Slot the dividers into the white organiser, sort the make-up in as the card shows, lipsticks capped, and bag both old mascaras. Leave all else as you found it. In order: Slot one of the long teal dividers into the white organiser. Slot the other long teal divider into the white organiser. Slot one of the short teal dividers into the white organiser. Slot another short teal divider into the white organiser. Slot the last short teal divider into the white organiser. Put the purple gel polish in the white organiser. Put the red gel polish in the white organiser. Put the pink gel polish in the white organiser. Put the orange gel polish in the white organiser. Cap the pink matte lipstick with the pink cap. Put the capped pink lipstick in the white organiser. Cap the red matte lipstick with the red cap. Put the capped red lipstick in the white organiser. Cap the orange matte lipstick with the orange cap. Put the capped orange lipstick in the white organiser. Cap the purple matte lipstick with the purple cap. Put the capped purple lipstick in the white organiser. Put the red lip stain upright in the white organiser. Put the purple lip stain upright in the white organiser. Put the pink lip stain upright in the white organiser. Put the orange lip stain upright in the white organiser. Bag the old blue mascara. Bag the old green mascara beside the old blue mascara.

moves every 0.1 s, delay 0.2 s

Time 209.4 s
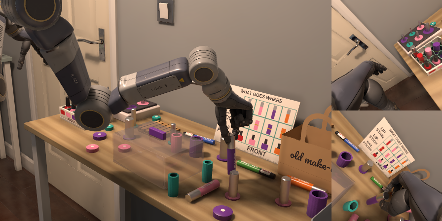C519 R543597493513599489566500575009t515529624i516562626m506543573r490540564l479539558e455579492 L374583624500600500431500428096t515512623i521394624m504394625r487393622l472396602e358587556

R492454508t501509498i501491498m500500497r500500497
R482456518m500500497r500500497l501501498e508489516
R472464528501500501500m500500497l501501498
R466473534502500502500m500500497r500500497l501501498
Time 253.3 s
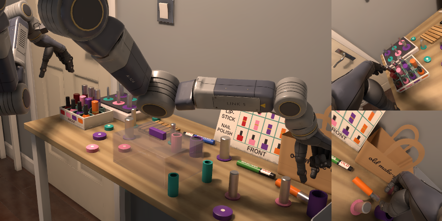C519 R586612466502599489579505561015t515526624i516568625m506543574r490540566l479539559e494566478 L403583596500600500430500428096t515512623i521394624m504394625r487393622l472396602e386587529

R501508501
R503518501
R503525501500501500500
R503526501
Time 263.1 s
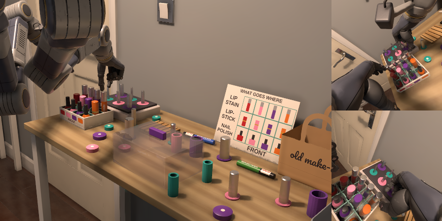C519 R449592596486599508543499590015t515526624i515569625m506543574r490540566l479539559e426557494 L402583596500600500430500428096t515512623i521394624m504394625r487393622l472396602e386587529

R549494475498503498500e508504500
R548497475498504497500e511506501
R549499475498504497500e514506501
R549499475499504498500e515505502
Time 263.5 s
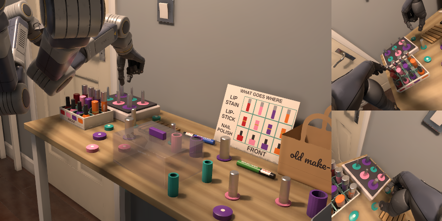C519 R473587585490599505548500588014t515526624i515568625m506543574r490540566l479539559e429559494 L402583596500600500430500428096t515512623i521394624m504394625r487393622l472396602e386587529

R549499475499504498500e516504503
R549500474498503497500e518503504
R549500475498503497500e520502505
R548502475498504497500e521502505
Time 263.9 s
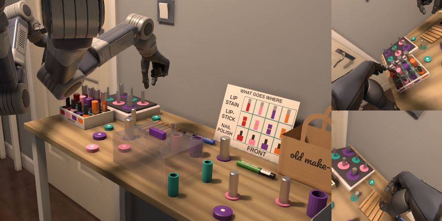C519 R492587576494600504552500585014t515526624i515568625m506543574r490540566l479539559e436561495 L402583596500600500430500428096t515512623i521394624m504394625r487393622l472396602e386587528

R548506475498504498500e521502503
R546513476499503498500e522504501
R543521478499503498500e521507498
R535532482499503498500e517510494
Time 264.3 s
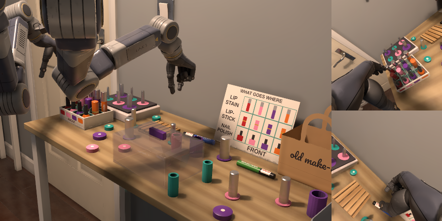C519 R513589565497600501556500583014t515526624i515568625m506543574r490540566l479539559e445562496 L402583596500600500430500428096t515512623i521394624m504394625r487393622l472396602e386587529

R522541489500502498500e511512490
R510541494e505512489
R503531496
R500518498
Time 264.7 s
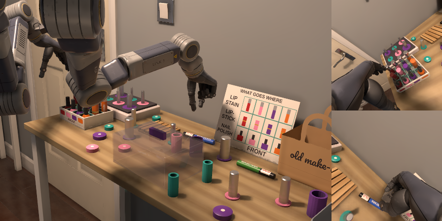C519 R527607559500600500559500581014t515526624i515568625m506543574r490540566l479539559e451567493 L402583596500600500430500428096t515512623i521394624m504394625r487393622l472396602e386587529

R499508499
hold
hold
hold
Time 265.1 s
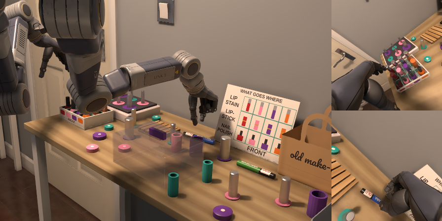C519 R527612559500600501559500581014t515526624i515568625m506543574r490540566l479539559e451569491 L402583596500600500430500428096t515512623i521394624m504394625r487393622l472396602e386587529

R501508499
R503518499500501500500
R504525499
R503526499500501500500
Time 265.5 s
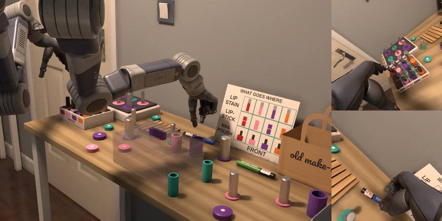C519 R528617559500600500560500580014t515526624i515568626m506543574r490540566l479539559e452569490 L402583596500600500430500428096t515512623i521394624m504394625r487393622l472396602e386587529

R501522499
R500516499t500504500i500496500
R500509499t500505500i500495500
R500503499t500505500i500495500
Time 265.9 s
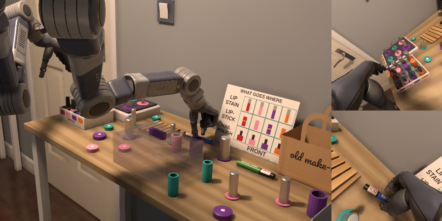C519 R528626559500600500560500580013t515527624i515568626m506543574r490540566l479539559e454571489 L402583596500600500430500428096t515512623i521394624m504394625r487393622l472396602e386587529

Rt500504500i500494500
Rt499504500i500494500
Rt500504500i501494500
R500498499t500504499i500496499m500500499
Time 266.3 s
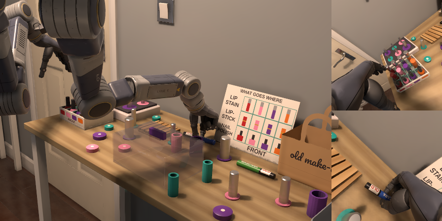C519 R528627559500600500560500580006t515532625i515561626m506544574r490540566l479539559e454571489 L402583596500600500430500428096t515512623i521394624m504394625r487393622l472396602e386587529

R500491499t501508497i501492497m500500497r500500498l500500498
R500483499t501512495i501489495r500500497
R499477499t501512496i502489496m500500497l501500497e496494506
R499476498t501513496i502488496m500500497r500500497
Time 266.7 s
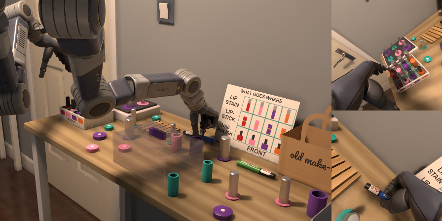C519 R528623559500600500560500580004t515532624i516560625m506544572r490540564l479539558e453571489 L402583596500600500430500428096t515512623i521394624m504394625r487393622l472396602e386587529

R500485498m500500497r500500497l501500498
R500494499m500500497l500500498
R500499499t501512497m500500497r500500497l500500498
hold
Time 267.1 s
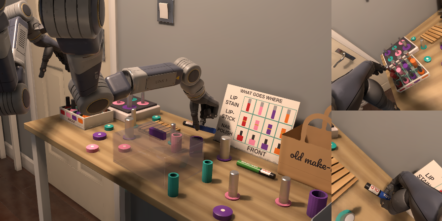C519 R528617559500600500560500580004t515533624i516560625m506544569r491540561l479539555e452569491 L402583596500600500430500428096t515512623i521394624m504394625r487393622l472396602e386587529

Rm500500497r499500497l500501498
hold
R500500499m500500497r500501498l500501498
hold
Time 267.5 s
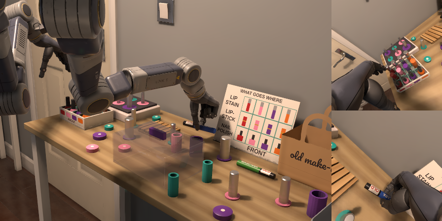C519 R528617559500600500560500580004t515533624i516560625m506544566r490540558l479540553e452569491 L402583596500600500430500428096t515512623i521394624m504394625r487393622l472396602e386587529

R500500499m500501497r500501499l500501499
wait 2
Rr500501499l500501499
R504497495500501499500
R511492490499502498500
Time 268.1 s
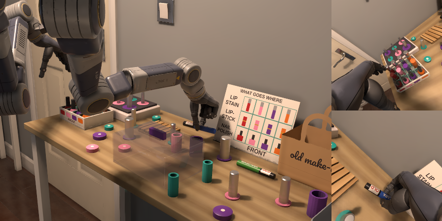C519 R528617559500600500560500580005t515533624i516560625m506545562r490541557l478541552e452569491 L402583596500600500430500428096t515512623i521394624m504394625r487393622l472396602e386587529

R520486482497504497500t502512496r499502499
R530481475496505496500
R535478470495506496500
R537476468494507495500e515491508
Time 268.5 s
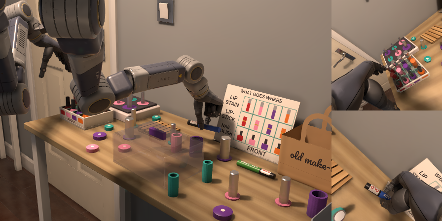C519 R535613554504600497564500577005t515533624i516560625m506545562r490543556l478542551e455569491 L402583596500600500430500428096t515512623i521394624m504394625r487393622l472396602e386587529

R537476468494507495500e516490509
R537476469495507495500e519491507
R537476469495507495500e521491506
R538476468494507495500e522490505
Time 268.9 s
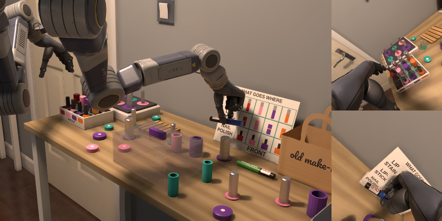C519 R554602539511599487572501569005t516533624i516560625m506545562r490543555l478542551e462565494 L402583596500600500430500428096t515512623i521394624m504394625r487393622l472396602e386587529

R538476468494507494500e523489504
R537476469495508494500e523488503
R537477469495507495500e525488502
R537477469495507495500e527488501
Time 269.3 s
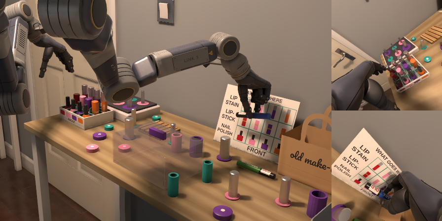C519 R571591525517596477580500560005t516533624i516560625m506545562r490543555l478542551e472560496 L402583596500600500430500428096t515512623i521394624m504394625r487393622l472396602e386587528

R537476469494507494500e527487499
R537476469494507494500e527486498
R536477469495507495500e528485496
R535478470495507495500e528485494
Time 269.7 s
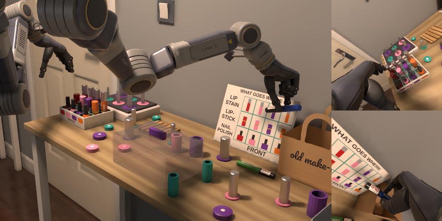C519 R586582513521593468585499553005t516533624i516560625m506545562r490543555l478542551e484555496 L403583596500600500430500428096t515512623i521394624m504394625r487393622l472396602e386587529

R531480474496506495500e524487493
R523485480497504496500e518490494
R513490488498502498500
R504496495499501499500
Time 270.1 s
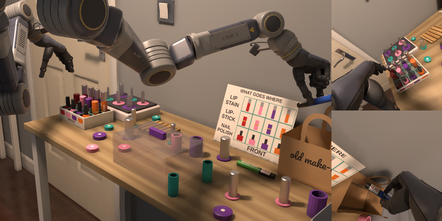C519 R602573500523588460590496544005t516533624i516560625m506545562r490543555l478542551e494549494 L403583596500600500430500428096t515512623i521394624m504394625r487393622l472396602e386587529

hold
hold
hold
R499499499
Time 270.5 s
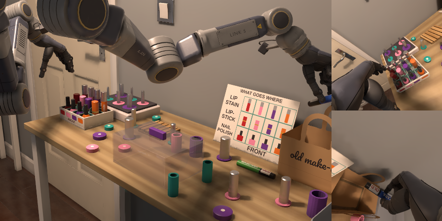C519 R603572499524588459590496543005t516533624i516560625m506545562r490543555l478542551e495548493 L403583596500600500430500428096t515512623i521394624m504394625r487393622l472396602e386587529

hold
R499499500
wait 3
R498512499
R498527499
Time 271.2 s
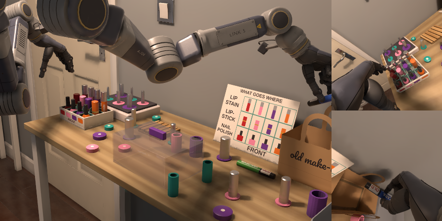C519 R603572499524588459590496543005t516533624i516560625m506545562r490543555l478542551e495548493 L403583596500600500430500428096t515512623i521394624m504394625r487393622l472396602e386587529

R499541499
R500549498
R499555499
R499555499e498514489
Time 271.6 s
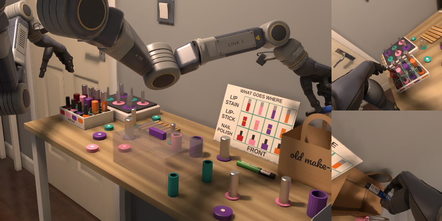C519 R603588499524588458590496543005t516533624i516560625m506545562r490543555l478542551e493555490 L403583596500600500430500428096t515512623i521394624m504394625r487393622l472396602e386587529

R499552499
R499548500
R499538500
R499525499t500509498i501491498
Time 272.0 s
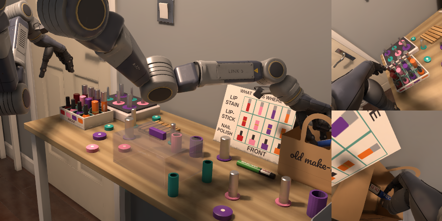C519 R603612499524588458590496543005t516533624i516560625m506545562r490543555l478542551e494561484 L403583596500600500430500428096t515512623i521394624m504394625r487393622l472396602e386587529

R499512499t500503499i500497499
R499504499t500499500i500501500
Rt500498500i500502500
Rt500497500i500503500
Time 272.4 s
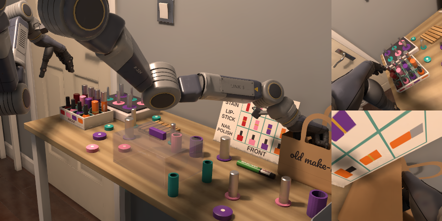C519 R603620499524588458590496543006t515532624i515561626m506545562r490543555l478542551e495562482 L403583596500600500430500428096t515512623i521394624m504394625r487393622l472396602e386587529

Rt501496500i500504500
Rt500497500m500500501r500499501l500500501
Rt500498500m500499505r500498504l500498504
Rm500499504l501497504
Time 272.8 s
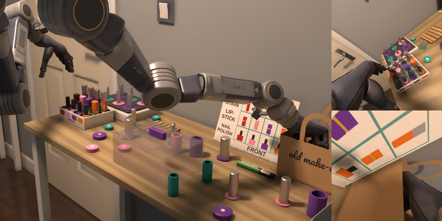C519 R603620499524588459590496543011t516529624i515565626m506545562r490543555l478542551e495562482 L403583596500600500430500428096t515512623i521394624m504394625r487393622l472396602e386587529

Rm500499507r500498506l501499503
R499498499m500500503r500500504l501498503
R499491499r500500503l501498503
R499481499t499499500m500500502r500500502
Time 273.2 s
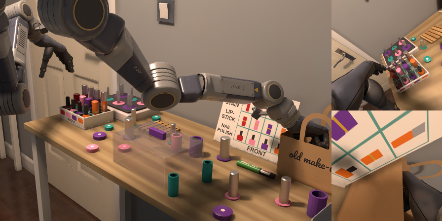C519 R603620499524588459590496543012t516528624i515567626m506544568r490541561l478540555e495562482 L403583596500600500430500428096t515512623i521394624m504394625r487393622l472396602e386587529

R498467499r500500502l500500502
R498455499r500500502
R498448500m500500502r500500502e497487515
R497446499500499500500m500500502l501501501e499484516
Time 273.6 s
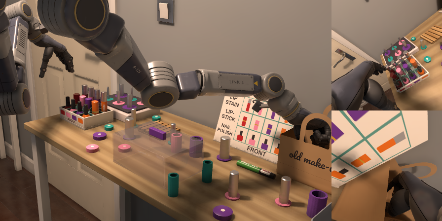C519 R603609499524588459590496543013t515527624i515567626m506544571r490541564l479538558e493561485 L403583596500600500430500428096t515512623i521394624m504394625r487393622l472396602e386587529

R494446500501498501500m500500502
R490447500502498502500i499501499m500500502
R481451500503496503500m500500502l500500501
R471457502504492504500
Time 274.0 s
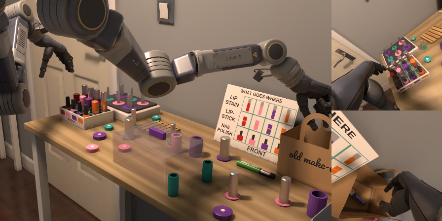C519 R601585499524589460589496545013t515527624i515567626m506543573r490541565l479539559e491554492 L403583596500600500430500428096t515512623i521394624m504394625r487393622l472396602e386587528

R460471504505489506500
R452487504507487508500e477503511
R449502504508486508500e474508508
R450512505508487508500
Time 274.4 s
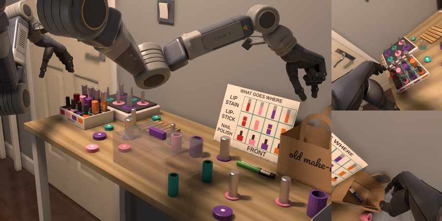C519 R584570502522593472581498559014t515527624i515567625m506543574r490541566l479539560e484554497 L402583596500600500430500428096t515512623i521394624m504394625r487393622l472396602e386587529

R459526504506489507500
R471541502504492505500
R483550500503496504500e479524485
R491553499502498503500e483521485
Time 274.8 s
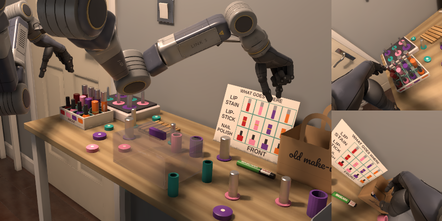C519 R566580504517597484570499571014t515527624i515567625m506543574r490541566l479539560e472562495 L402583596500600500430500428096t515512623i521394624m504394625r487393622l472396602e386587529

R495553499e486519484
R497551499e489518483
R499542499e492513486
R500530499
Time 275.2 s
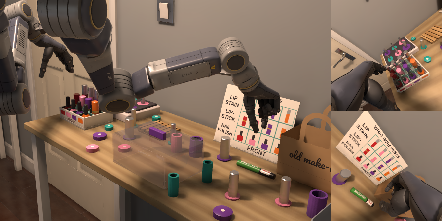C519 R563603504515598486569500573014t515527624i515567625m506543574r490541566l479539560e466571488 L403583596500600500430500428096t515512623i521394624m504394625r487393622l472396602e386587529

R500516499
R499505499
hold
hold
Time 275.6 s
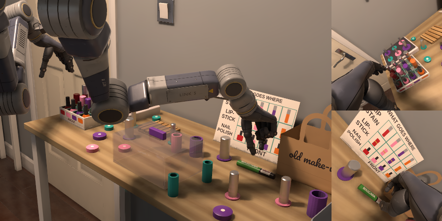C519 R563612504515598486569500573014t515527624i515567625m506543574r490541566l479539560e464573485 L403583596500600500430500428096t515512623i521394624m504394625r487393622l472396602e386587529

R501509500
R503519501
R503525502
R502526502
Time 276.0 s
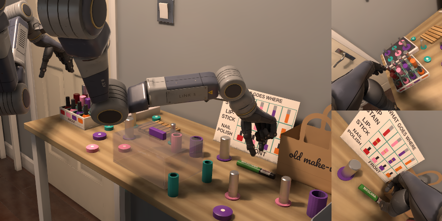C519 R564616505515598486569500573014t515527624i515567625m506543574r490541566l479539560e464574484 L402583596500600500430500428096t515512623i521394624m504394625r487393622l472396602e386587529

R501522500
R500516499t500504500i500497500e501501499
R500509499t500505500
Ri500497500
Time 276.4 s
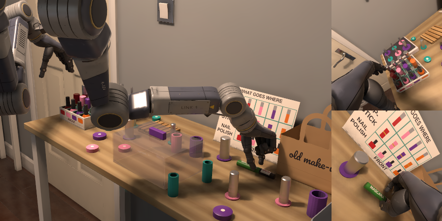C519 R564625505515598486569500573013t515527624i515567625m506543574r490541566l479539560e465575482 L403583596500600500430500428096t515512623i521394624m504394625r487393622l472396602e386587529

Rt500504500i500496500
Rt500504500
Rt500504500i500496500
R499498499t500501500i500499500
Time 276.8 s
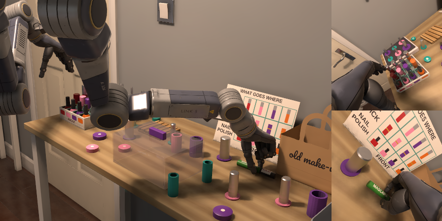C519 R564627505515598486569500573006t515532624i515564625m506543574r490541566l479539560e465575482 L402583596500600500430500428096t515512623i521394624m504394625r487393622l472396602e386587529

R499492499t501504499i501495499m500500499l500500499
R500483499t501508497i501491497m500500497r500500497l501500497
R500477500t501511496i502489496
R499476499m500500497r500500497
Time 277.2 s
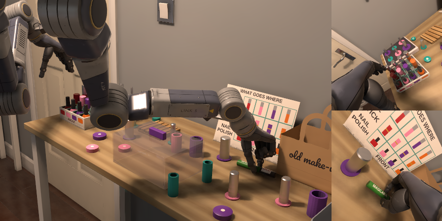C519 R564625505515598486569500573005t515533625i515563625m506543574r490541566l478539559e465575483 L403583596500600500430500428096t515512623i521394624m504394625r487393622l472396602e386587529

R499485499t501511497i502490497m500500497r500500497l501500497
Rm500500497
Rm500500497r500500497
Rm500500497r500501497l500500498
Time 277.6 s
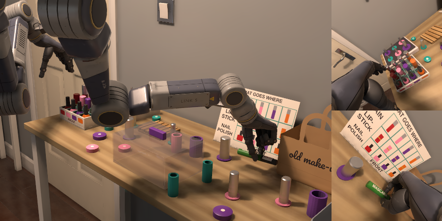C519 R564617505515598486569500573003t515534624i516562625m507544569r490540561l479539555e465574484 L402583596500600500430500428096t515512623i521394624m504394625r487393622l472396602e386587529

hold
Ri501489497m500500497r500501497l500501498
R499493499
R500482499m500500497r500501498
R501468499m500501498l500501499e505490512
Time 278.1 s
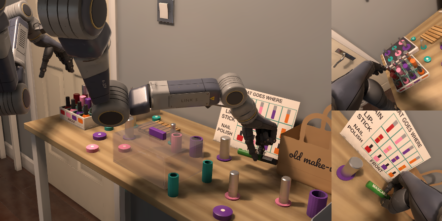C519 R564616505515598486569500573004t515534624i516562625m507544565r490541557l479540552e465574484 L402583596500600500430500428096t515512623i521394624m504394625r487393622l472396602e386587529

R502455499499500500500e508484517
R504448499e512481518
R507445497498501499500e517478518
R512446496497502499500e521475518
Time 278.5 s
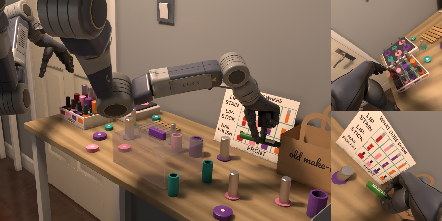C519 R566598505515598485569500573004t515534624i515562625m507545563r490542556l479541551e468568490 L402583596500600500430500428096t515512623i521394624m504394625r487393622l472396602e386587529

R519448496495502499500e527471516
R529457495493504498500e531471511
R540471493491505497500e535474504
R548484491489506496500e536478498
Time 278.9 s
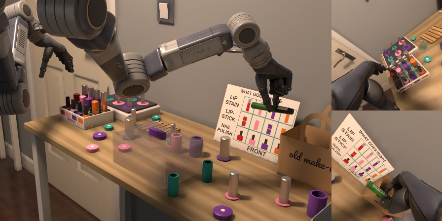C519 R574576504517596478572504570004t515534624i515562625m507545563r490542556l479541551e479556497 L402583596500600500430500428096t515512623i521394624m504394625r487393622l472396602e386587528

R551493491488507496500
R544497492490506496500
R533499494492504496500
R519500496495502497500
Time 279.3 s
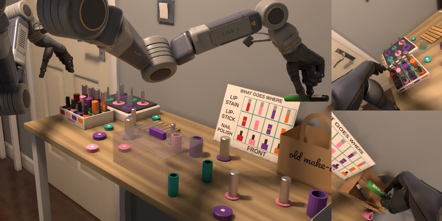C519 R595572500518590460578511561004t515534624i515562625m507545563r490542556l478541551e495547494 L403583596500600500430500428096t515512623i521394624m504394625r487393622l472396602e386587529

R507499499
hold
R498500500
hold
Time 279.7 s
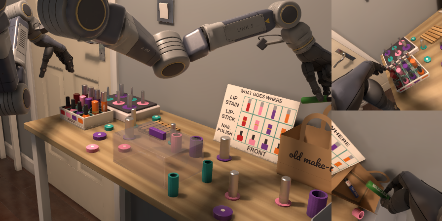C519 R601571499519587456580512559004t515534624i515562625m507545563r490542556l479541551e499545493 L403583596500600500430500428096t515512623i521394624m504394625r487393622l472396602e386587529

R499506500
R499515501
R498526501
R498536501
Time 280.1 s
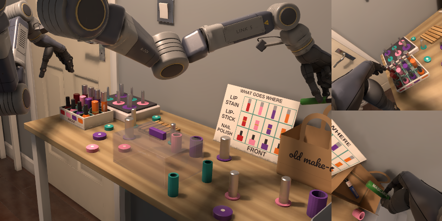C519 R601575499520587456580512559004t515534624i515562625m507545563r490542556l479541551e498547492 L403583596500600500430500428096t515512623i521394624m504394625r487393622l472396602e386587529

R498543500e495515494
R499546499e496514493
R499546500
R499546499
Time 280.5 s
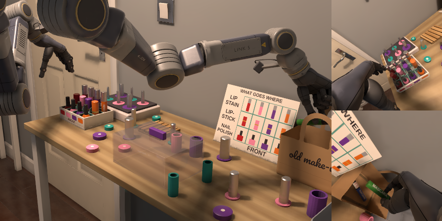C519 R600593500519588456580512559004t515534624i515562625m507545563r490542556l479541551e496553489 L403583596500600500430500428096t515512623i521394624m504394625r487393622l472396602e386587529

R499544499
R499541499
R499534499
R499524499
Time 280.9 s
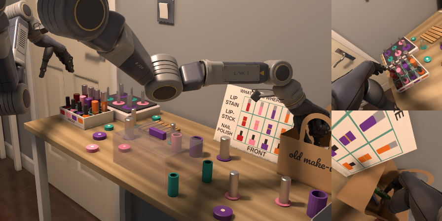C519 R600615499519587456580512559004t515534624i515562625m507545563r490542556l479541551e496559484 L403583596500600500430500428096t515512623i521394624m504394625r487393622l472396602e386587529

R499514499t501505499i501495499
R499505499t499500500i500499500
R499500500t500499500i500501500
R499499500t500497500i500503500
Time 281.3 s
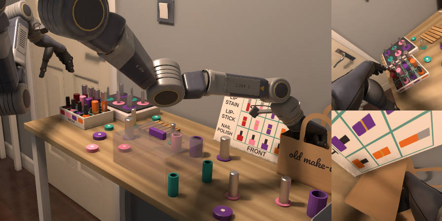C519 R600621499519588456580512559005t515533624i516562625m507545563r490542556l479541551e497560482 L403583596500600500430500428096t515512623i521394624m504394625r487393622l472396602e386587529

Rt500496500i500504500
hold
Rt500496500i500501500m500499504r500498502l500499503
Rm500500506r500498506
